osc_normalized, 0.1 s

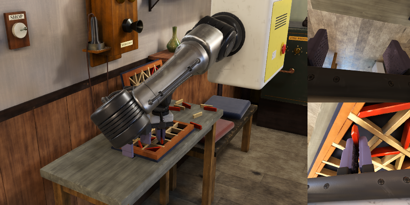R 320 46 53, 0 0 -100, 70 71 0, 7. L 260 300 139, 0 -1 -100, 1 -100 1, 94. Camera -315 1119 668, 49 -80 -35, -85 -53 -1

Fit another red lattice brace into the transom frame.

[-0.001, -0.003, -0.008, -0.006, 0.001, 0.001, 1.00, 0.000, 0.000, 0.000, 0.000, 0.000, 0.000, -1.00]
